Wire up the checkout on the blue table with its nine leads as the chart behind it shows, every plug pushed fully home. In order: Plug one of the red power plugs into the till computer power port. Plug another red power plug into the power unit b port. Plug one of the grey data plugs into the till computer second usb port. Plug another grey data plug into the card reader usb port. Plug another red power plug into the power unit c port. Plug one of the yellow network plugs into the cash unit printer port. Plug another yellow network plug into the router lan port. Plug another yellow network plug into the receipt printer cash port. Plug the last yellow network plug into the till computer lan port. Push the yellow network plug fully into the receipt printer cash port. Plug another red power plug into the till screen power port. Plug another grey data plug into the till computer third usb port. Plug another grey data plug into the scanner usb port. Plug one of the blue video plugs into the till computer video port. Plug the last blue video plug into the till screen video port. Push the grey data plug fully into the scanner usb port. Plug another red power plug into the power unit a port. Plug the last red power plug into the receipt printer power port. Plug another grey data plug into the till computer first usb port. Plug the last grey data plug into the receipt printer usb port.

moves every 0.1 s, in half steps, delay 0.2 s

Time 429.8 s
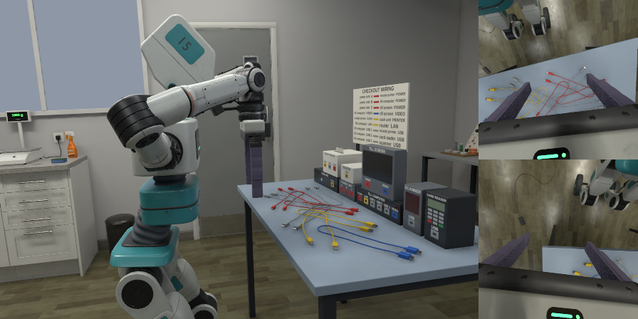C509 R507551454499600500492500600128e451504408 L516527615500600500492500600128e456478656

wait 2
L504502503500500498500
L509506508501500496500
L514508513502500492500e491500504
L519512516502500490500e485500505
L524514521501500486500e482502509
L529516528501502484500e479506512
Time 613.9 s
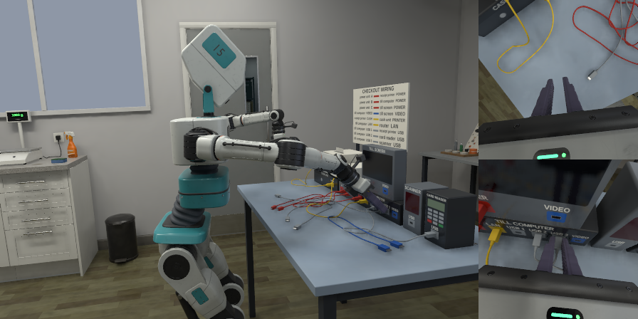C509 R633602553570571512517501401016e536535492 L555578678510599498480500402022e484520717

hold
R496500499500498500510
hold
hold
hold
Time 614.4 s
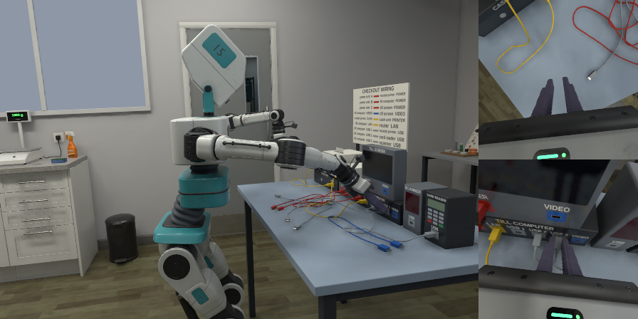C509 R633602553570570513517501402016e536534491 L555578678510599498480500402022e484520717

R498500500
hold
R490490500
R470468496
R452450497498492500500
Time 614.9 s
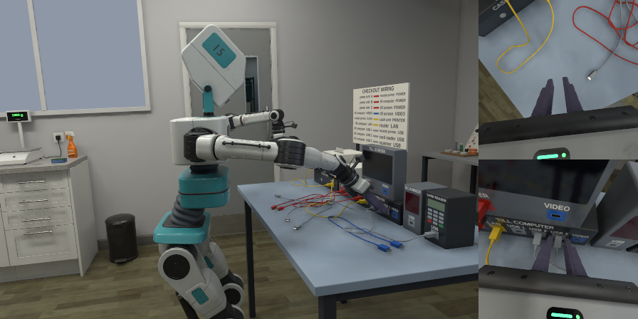C509 R631601553570571513517501402026e536534490 L555578678510599498480500402022e484520717

R438446504498478500500
R425450518500466502500
R414454534500456502500e462466446
R410464552500452500500e467468459
R410476566500450502500
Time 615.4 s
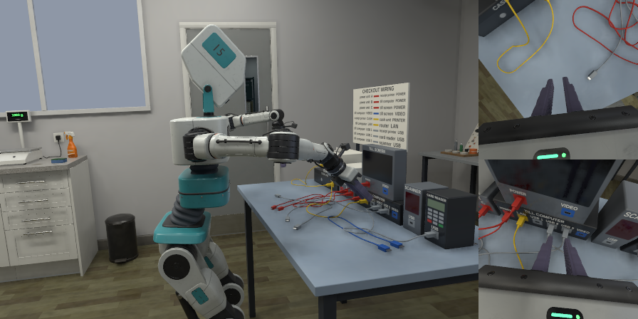C509 R616589555566570525536500407026e530528479 L555578678510599497480500402022e484520717

R415488579500450502500
R421494589500450502500
R427502594500450502500
R434504597500452500500e524498531
R438506598500452500500e530500543
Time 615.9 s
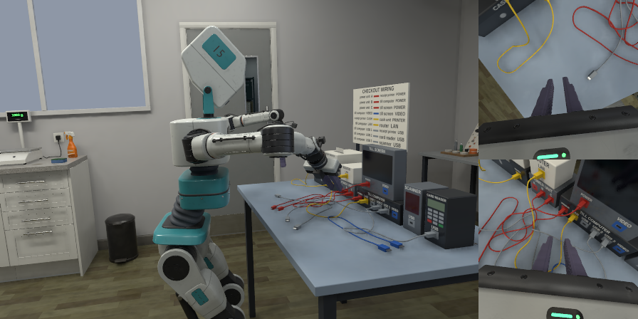C509 R590584578545571554577500436026e527523475 L555578678510599498480500402022e484521717

R438508598502450500500e532508547
R440512596500452502500
R442510597500452500500
R440512596500450500500
R441512594500450500500
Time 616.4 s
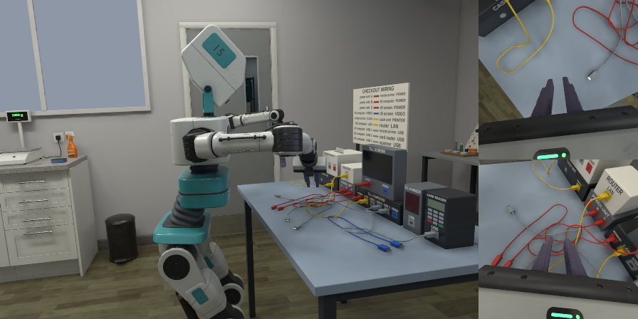C509 R573586605516571569597500477026e535526489 L555578678510599498480500402022e484520717

R439512594500452500500
R439514592500452498500
R439520584500454498500
R441528574500456500500
R452542556500462500500
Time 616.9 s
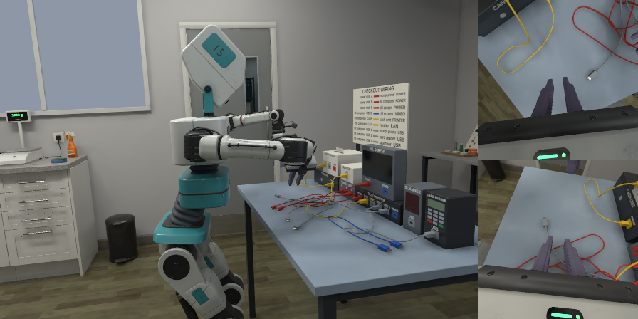C509 R558590628486571569598500519026e541535508 L555578678510599498480500402022e484520717

R471554531500472498500
R488548510500482498500
hold
R502504500
R500500500
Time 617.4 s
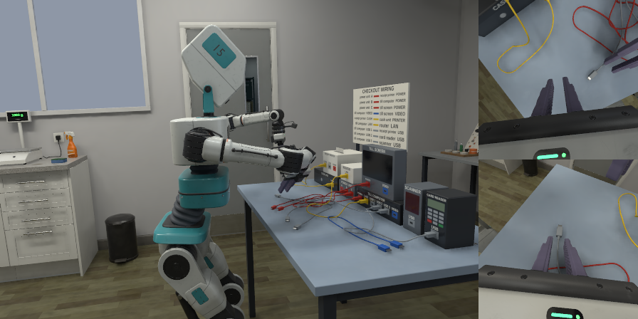C509 R549601638468570563589500545026e541546527 L555578678510599498480500402022e484520717

hold
R495504513
R484510538
R475516552
R478524549500498500500
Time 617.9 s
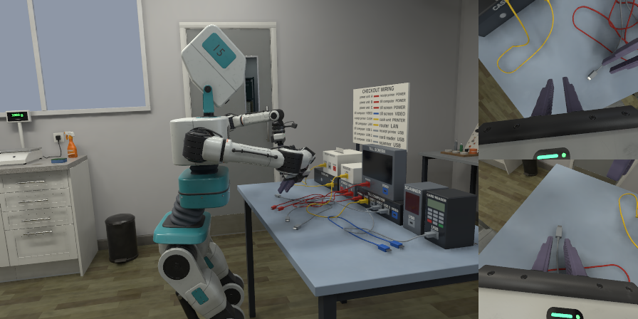C509 R548601640468571563589500545026e540546528 L555578678510599498480500402022e484520717

R485528534
R492528519
R498522508
hold
R500502500
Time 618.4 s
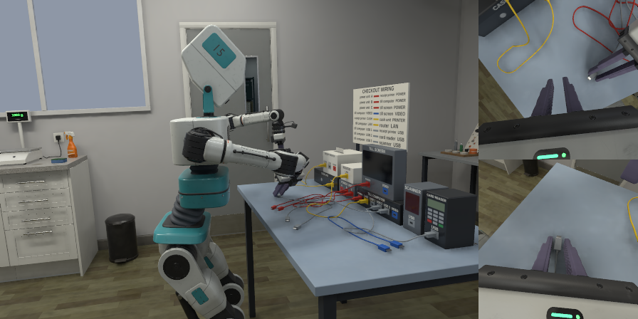C509 R543608650467571563589500546026e538550538 L555578678510599498480500402022e484520717

R500500500500502500474
hold
R500500500500500500500
hold
R500496500
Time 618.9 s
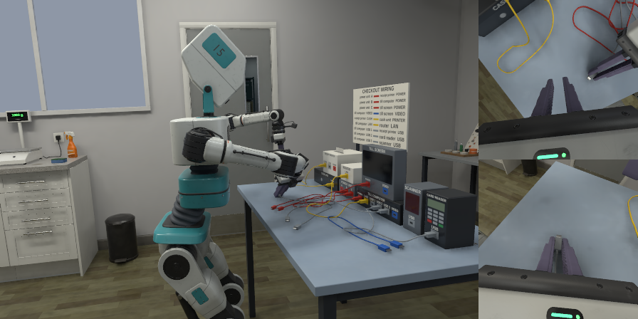C509 R543609650468571563589500545016e538550538 L555578678510599498480500402022e484520717

R500478500
R503456496500504500500
R512438480500514500500
R524432460500526500500
R537442438502532500500e515446411
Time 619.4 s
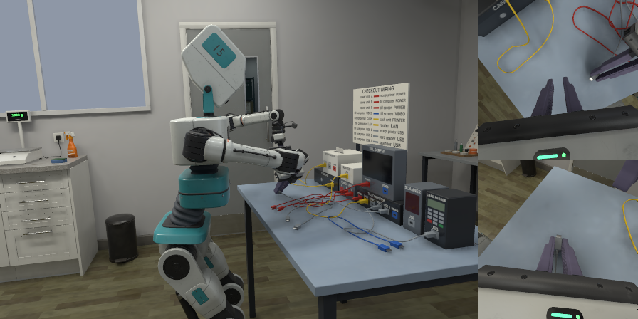C509 R544602649470571564590500543016e539547537 L555578678510599498480500402022e484520717

R546460419502534502500
R550472410500534502500
R551482406500534502500
R551486404500534500500
R550488402500534500500
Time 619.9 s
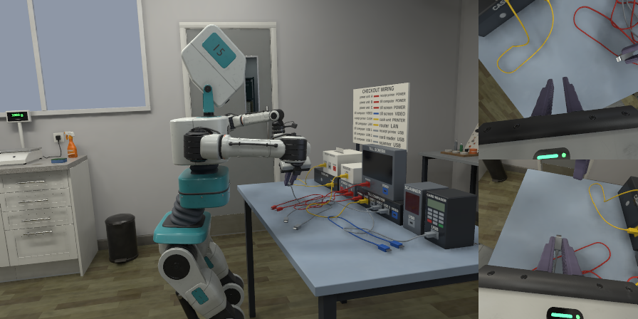C509 R556590629491570570599500513016e542534513 L555578678510599497480500402022e484520717

R548490401500536500500
R548492403500536502500
R550492402500534502500e463470430
R550492400500534500500e461474437
R548492399500536500500
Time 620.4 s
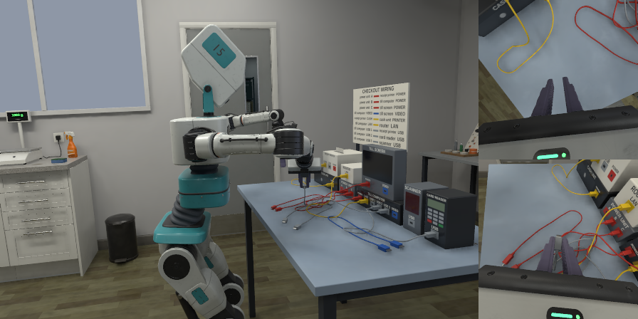C509 R570587602515570570598500479016e535526488 L555578678510599497480500402022e484520717

R548494399500536500500
R548494399498536500500
R546494399498536500500
R548494399500536500500e459492459
R549494397500534500500
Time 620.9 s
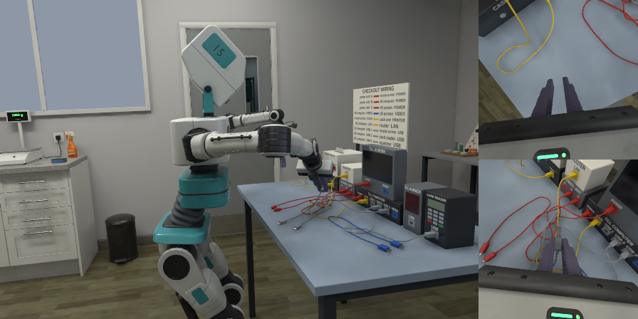C509 R584585574538570560585500447016e523522471 L555578678510599497480500402022e484520717

R549496397500534502500
R551498398498536502500
R555500399498536500500
R557506399500536498500e480500486
R558514403500536500500
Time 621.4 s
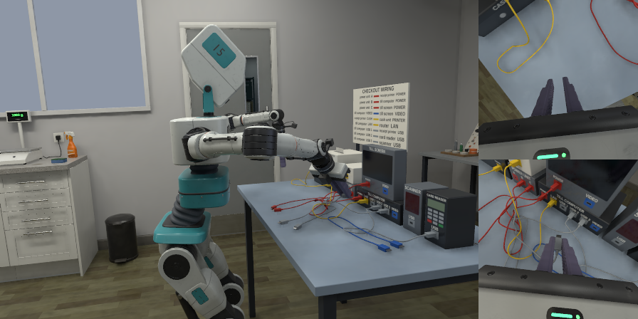C509 R599584543556571542560500420016e511523460 L555578678510599498480500402022e484520717

R563520408498536500500
R570532422498536500500
R578542436500536498500
R579548459500532498500
R576550478498526500500
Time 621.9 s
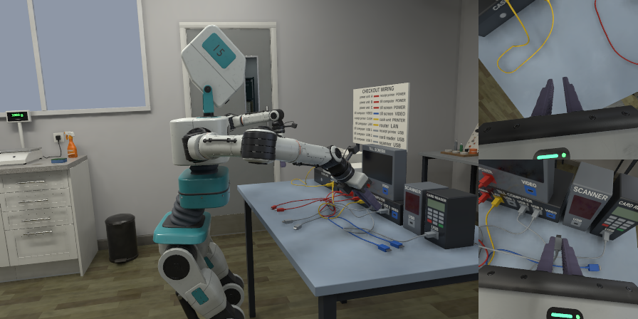C509 R618591520567571521529501404016e514526462 L555578678510599498480500402022e484520717

R566544495498516500500e553516551
R552536504
R529520506
hold
hold
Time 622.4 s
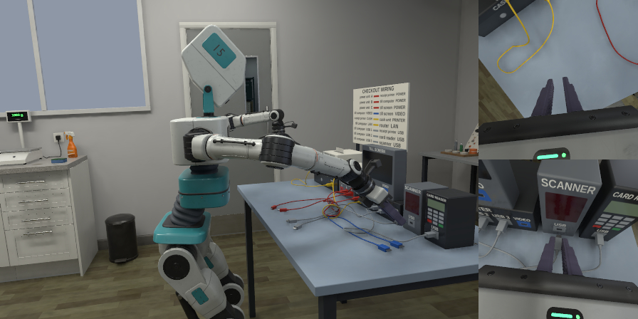C509 R633602518569571512517501401016e525531473 L555578678510599498480500402022e484520717

hold
R510500502500500502500
R518500502499500504500
R516500503
R512500502
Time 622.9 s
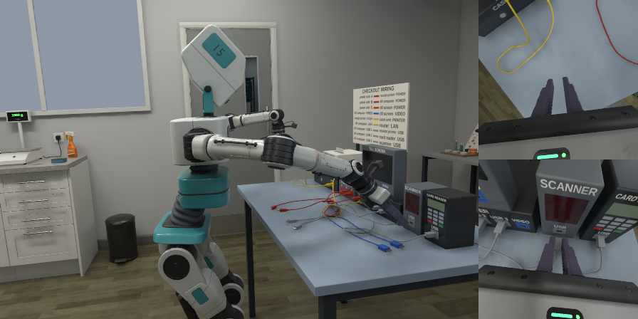C509 R635602519569572512517501401016e526531474 L555578678510599498480500402022e484520717

R514500503
R516500503
R520500504
R526496505
R522496504
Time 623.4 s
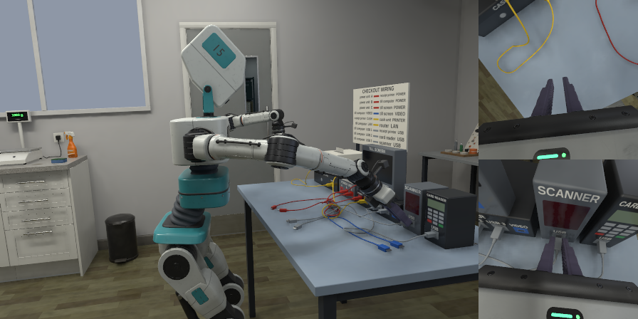C509 R638603519567573512517501401016e529531478 L555578678510599498480500402022e484520717

R516496503
R502496500
R492496498
R490496500
hold
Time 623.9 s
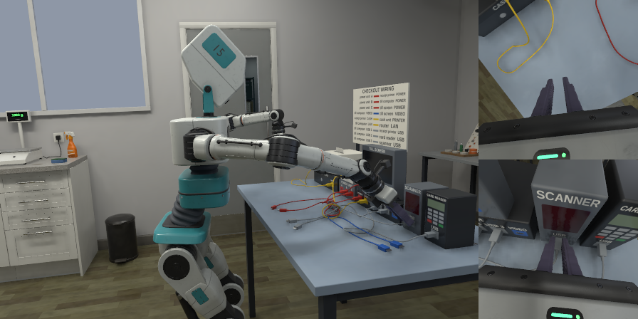C509 R639603519568572512517500401016e530531479 L555578678510599498480500402022e484520717

hold
hold
R494496501500500502510
hold
R494496501500500500500
hold
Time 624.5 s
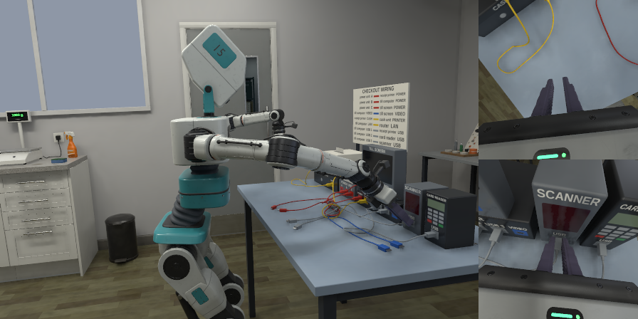C509 R639603519568572512517500401016e529531478 L555578678510599498480500402022e484520717

hold
hold
R496498499
R480478496
R465460491500502500500
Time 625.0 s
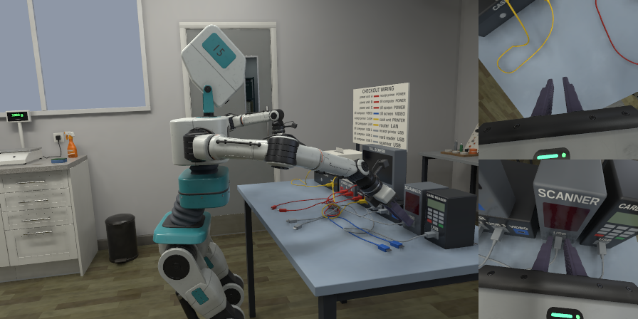C509 R638602519568572512517500401026e529531477 L555578678510599498480500402022e484520717

R463462489500514500500
R471474490500530500503e493482493
R474480487500542500500e505480507
R471480482500550500500
R468486477500556500500
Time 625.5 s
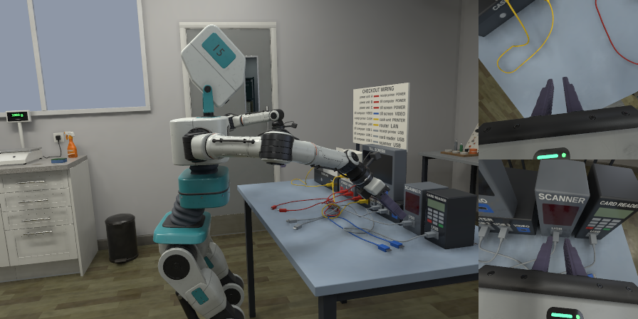C509 R630594517570572501501500400026e525526473 L555578678510599498480500402022e484520717

R466490477500558498500
R462500476500558500500
R462506474500558500500
R463514472500558500500
R464520475498558500500e529508550
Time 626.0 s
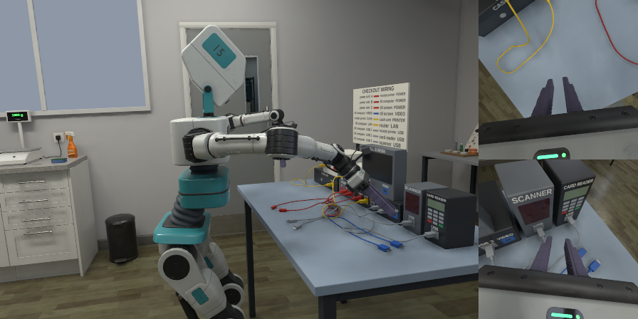C509 R621591510561572466451501413029e531526481 L555578678510599498480500402022e484520717

R467524479498556500500
R472524484500550500500
R480530488500538500500
R487532491500526500500
R494520497500512500500
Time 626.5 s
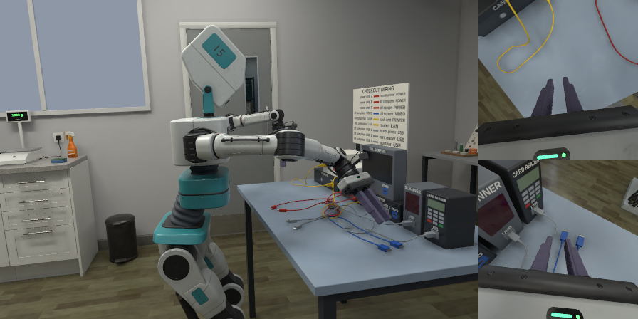C509 R612597504537571440414501448029e537530494 L555578678510599498480500402022e484520717

R498506500
hold
R500500500500500500500
hold
R503502496
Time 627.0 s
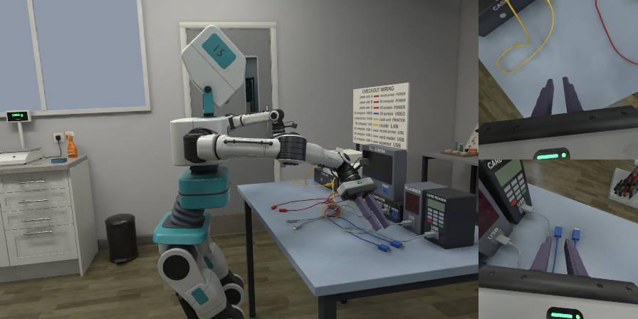C509 R611601504532571437410500456029e538532496 L555578678510599498480500402022e484520717

R513506476504500503500
R521512455506500503500
R521520453507500504500
R518526463506500503500
R512528478504500501500
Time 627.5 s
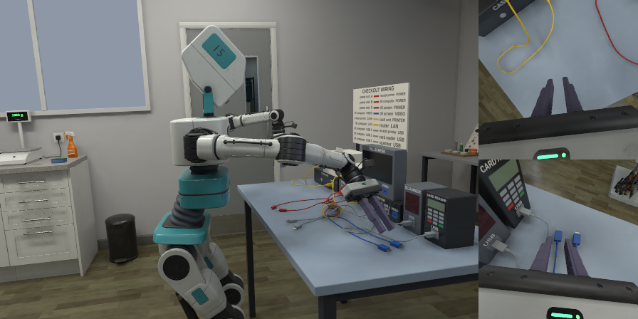C509 R614603497530573439410500456029e537533493 L555578678510599498480500402022e484520717

R508526489502500500471
R503514496
R500504500
hold
hold
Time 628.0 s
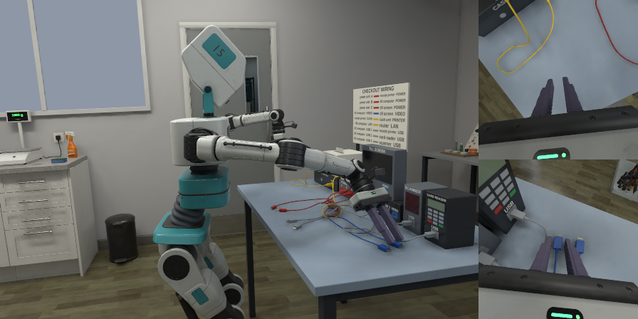C509 R616609493529575441410500456029e537536493 L555578678510599498480500402022e484520717

hold
R500496500
R500480500
R500462502500496498500
R502452509498482500500
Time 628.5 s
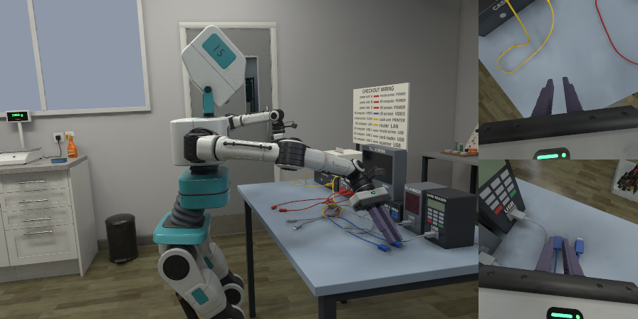C509 R616607493529575441410500456019e537535493 L555578678510599498480500402022e484520717

R503448517498468500500
R503450537498456500500
R501456557498450500500
R500466571498446500500
R501476580498446498500e484478477
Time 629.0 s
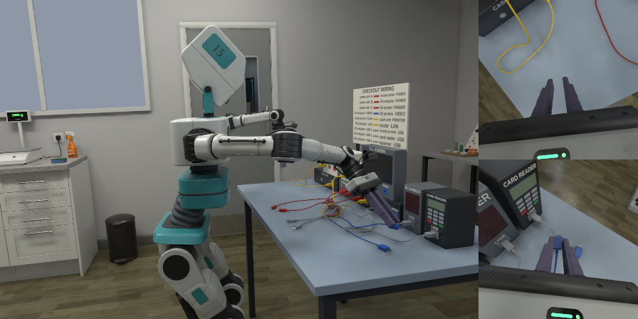C509 R617594501548574452429500430019e532527483 L555578678510599498480500402022e484520717

R498488585498446498500
R497494587498444498500
R497504587500444498500
R501510586500446498500
R514520574500448498500
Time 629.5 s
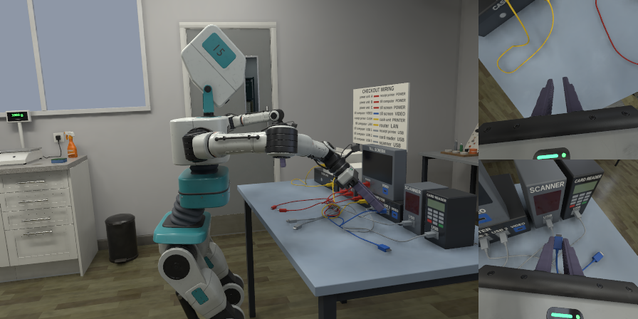C509 R616590522566572479469500405019e529524478 L555578678510599498480500402022e484520717

R528528563500450498500e500508500
R537534542500460498500
R542534527500472498500
R544534515500484500500
R543532508
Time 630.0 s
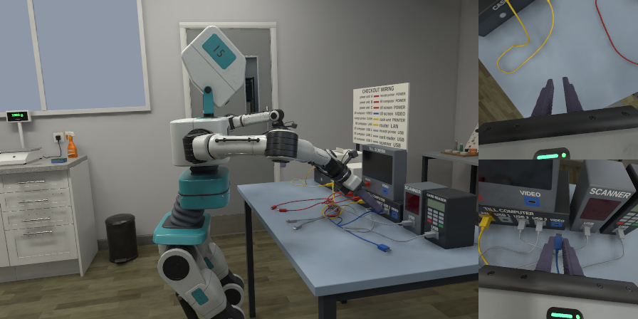C509 R624598539570571510515500401019e529528478 L555578678510599498480500402022e484521717

R528520503
hold
hold
hold
R508502500500502508500
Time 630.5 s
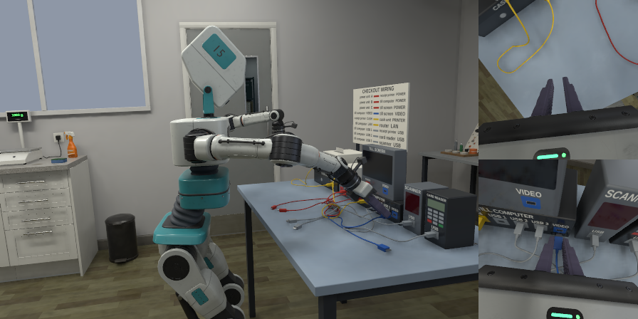C509 R629602541570571512517500402019e532530482 L555578678510599498480500402022e484521717

R514500501499502514500
R514496503
R510498502
R512500500
R516502503
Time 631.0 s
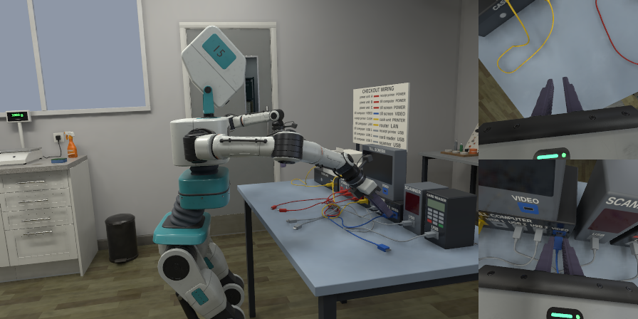C509 R632602541565575511517501401019e534529486 L555578678510599498480500402022e484521717

R520502504
R526502503e510498520
R524502503
R514502501500500498500
R504502499
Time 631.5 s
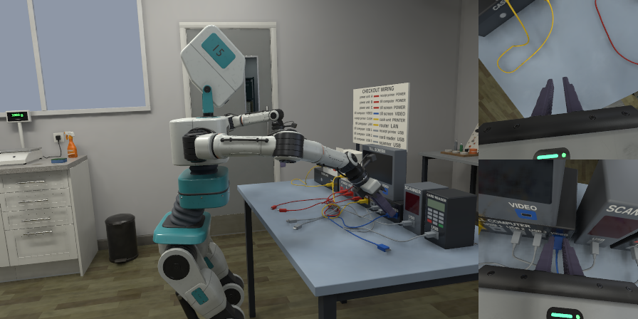C509 R635602541564576511517501401019e535529489 L555578678510599498480500402022e484520717

R494502497
R494502499
hold
hold
hold
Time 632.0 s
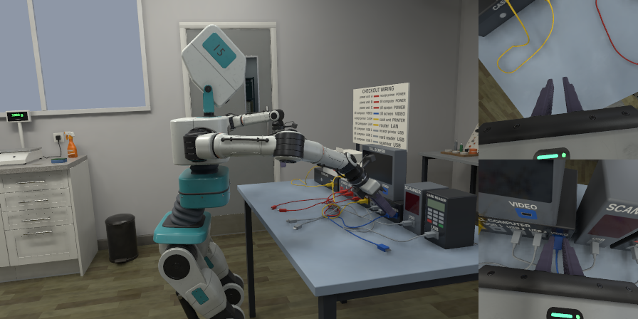C509 R635602541566575512517501401019e535529488 L555578678510599498480500402022e484520717

R494502499500500502510
hold
hold
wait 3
R490488498
R471466494
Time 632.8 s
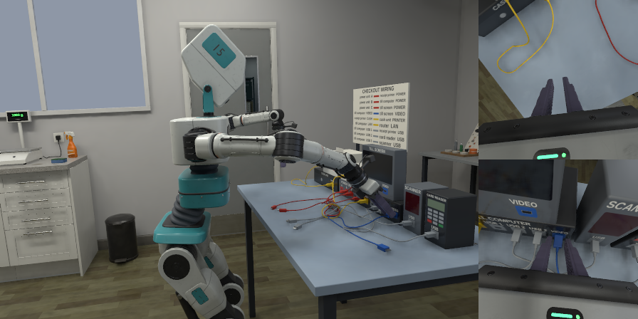C509 R634602541565575512517501401029e535529488 L555578678510599498480500402022e484520717

R458454488500508500500
R457456481500524498500
R459464472500538498500
R456468457500550498500e496478497
R453478440500558498500e500482502
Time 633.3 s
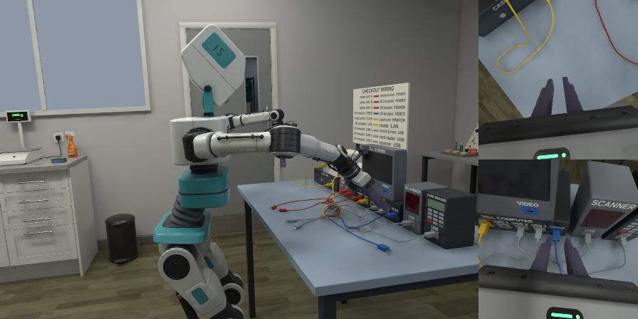C509 R625593538567574504505501400029e531523481 L555578678510599498480500402022e484520717

R453490428498560498500e500490502
R456502422498560498500e503494507
R456506422498560498500e505502507
R454508422498560500500e507510507
R452514421498562500500e508508512
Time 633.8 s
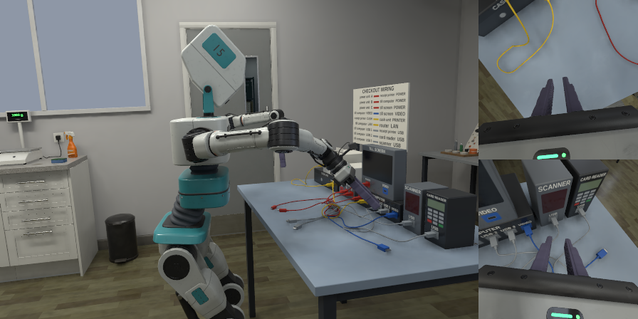C509 R614589522563573472458501409029e530520481 L555578678510599498480500402022e484520717

R455520426498560498500
R459528437496556499500
R470538455496546499500
R482548476498534500500
R492540490498520500500
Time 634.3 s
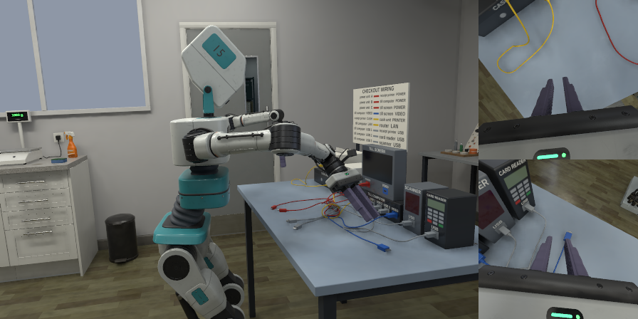C509 R602593502539571442417501445029e532524483 L555578678510599498480500402022e484520717

R496518497500508500500
hold
R500500500
hold
hold
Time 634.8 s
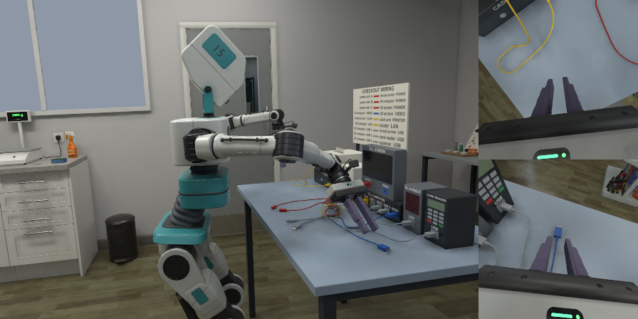C509 R599601499528571435408501460029e535529487 L555578678510599498480500402022e484520717

R511506476500502500500
R521514453500504500500
R520524451500504500500
R515528464500504500500
R511526478
R506524491500500500471
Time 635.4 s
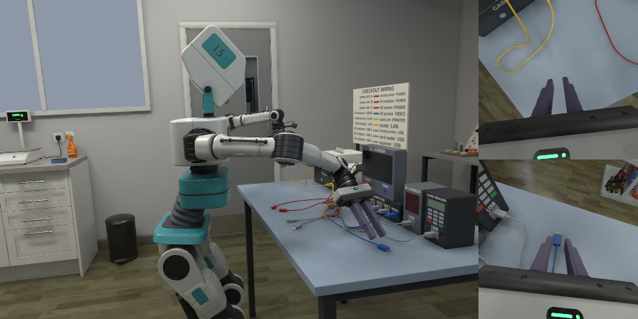C509 R603605490526571435407500463029e534531486 L555578678510599498480500402022e484520717

R503514496
hold
R500500500
hold
hold
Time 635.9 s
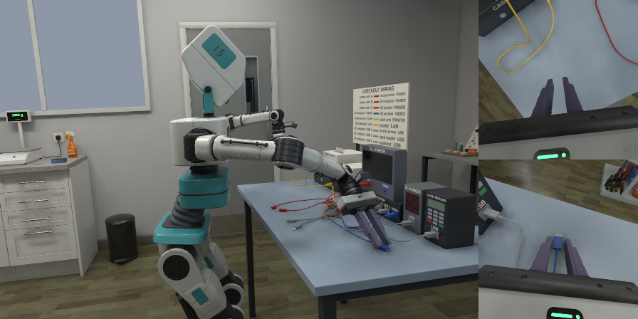C509 R604609488526571434407500463019e534533486 L555578678510599498480500402022e484520717

R500498500
R500480500
R500456502500496500500
R504440513500480500500
R507434526500464500500
R512438553500454500500e481454474
